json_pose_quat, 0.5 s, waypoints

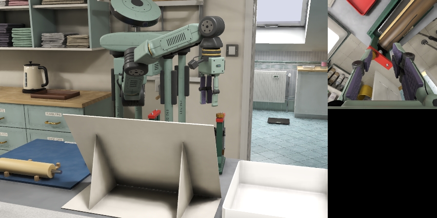R 601 462 1112, -1 0 -100, -69 -73 1, 40. Base. Camera 1814 730 1358, -92 -33 -22, -34 94 -1
{"arm": {"position": [0.601, 0.462, 1.112], "rotation": [0.004, 0.929, -0.370, -0.005], "gripper": 0.040}, "base": [0.000, 0.000, 0.000]}

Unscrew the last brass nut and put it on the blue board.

{"arm": {"position": [0.604, 0.497, 1.099], "rotation": [0.001, 0.910, -0.415, 0.001]}}
